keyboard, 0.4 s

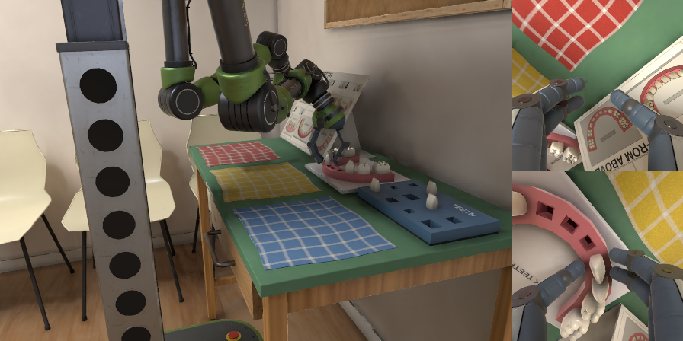R 193 313 1097, 0 100 0, -94 0 35, 27, tips 0 -23 145, 12 21 147, -12 21 146. L 86 224 1348, 0 100 0, 55 0 84, 28, tips 0 23 145, 12 -22 146, -12 -22 147. Base. Camera 1147, -1 30 95, 100 4 0

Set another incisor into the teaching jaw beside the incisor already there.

R> d1 r30 s2 x1
